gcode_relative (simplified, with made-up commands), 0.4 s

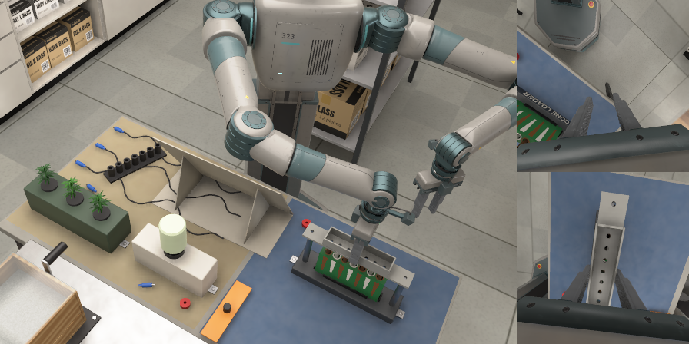R 614 132 187, -1 0 -100, 84 -54 0, 53. L 459 363 167, 0 0 -100, -27 96 0, 46. Base. Camera 1429 -275 1414, -66 9 -74, 6 100 7

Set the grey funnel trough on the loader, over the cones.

T1 G91 G1 X-0.3 Y-0.1 Z-17.1 A0.0 B0.0 C0.0 S42.5
